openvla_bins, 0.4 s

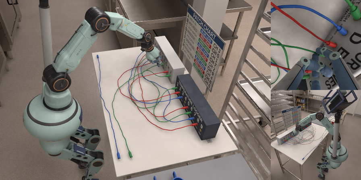R 152 -171 1621, 41 59 70, 88 -46 -13, 15, tips 0 29 102, 11 2 148, -7 2 147. Base. Camera 1037, 0 -73 -68

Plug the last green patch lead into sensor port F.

136 126 128 128 128 128 0 128 128 128 128 128 128 128 128 128 128 128 128
